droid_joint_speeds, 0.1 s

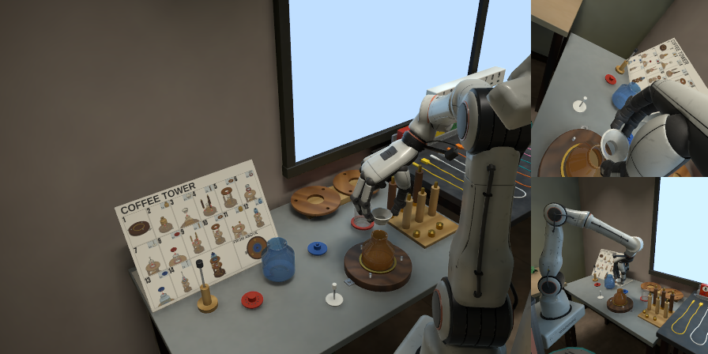R joints 56 5 112 9 93 -147, 382 -256 201, 0 1 -100, 64 77 1, 49, tips 22 30 176, 34 101 178, 9 100 178, -14 61 80, -31 59 72. Torso joints 396. Base. Camera -83 663 935, 59 -62 -52, -75 -66 -7

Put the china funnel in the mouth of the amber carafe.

[0.01, 0.08, 0.05, 0.07, -0.13, -0.04, 0.74, 0.000, 0.000, 0.000, 0.000, 0.000, 0.000, 0.000, 0.000, 0.000, 0.000, 0.000, 0.000, 0.000, 0.000, 0.000, 0.001, 0.000, 0.000, 0.00]
